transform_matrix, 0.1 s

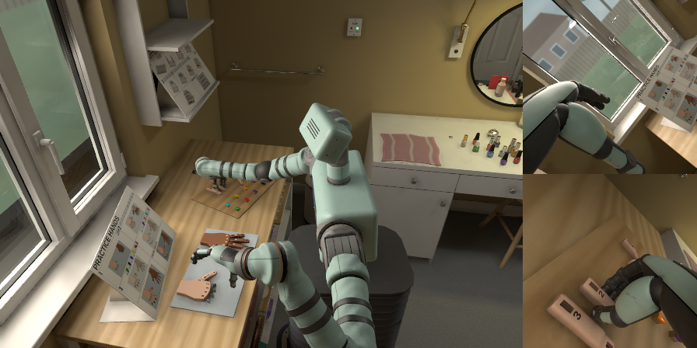R 505 -545 801, 0 1 -100, -50 -87 0, 16, tips 13 25 105, 17 53 105, 4 53 106. L 355 363 1250, 38 -18 -91, -82 38 -42, 81, tips 13 10 103, 18 -89 104, 3 -90 105. Base. Camera 208 946 1930, 5 -82 -58, -100 -4 -3
right matrix: 0.865 -0.501 -0.002 0.505 -0.501 -0.865 0.006 -0.545 -0.005 -0.004 -1.000 0.801; gripper: 0.016; thumb: 0.013 0.025 0.105; index: 0.017 0.053 0.105; middle: 0.004 0.053 0.106
left matrix: -0.422 -0.823 0.381 0.355 -0.907 0.384 -0.176 0.363 -0.002 -0.420 -0.908 1.250; gripper: 0.081; thumb: 0.013 0.010 0.103; index: 0.018 -0.089 0.104; middle: 0.003 -0.090 0.105
base: 0.000 0.000 0.000

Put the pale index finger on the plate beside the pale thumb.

right gripper: 0.000; thumb: 0.013 0.027 0.104; index: 0.017 0.050 0.105; middle: 0.004 0.049 0.105
left matrix: -0.422 -0.823 0.381 0.355 -0.907 0.383 -0.176 0.363 -0.001 -0.420 -0.907 1.250
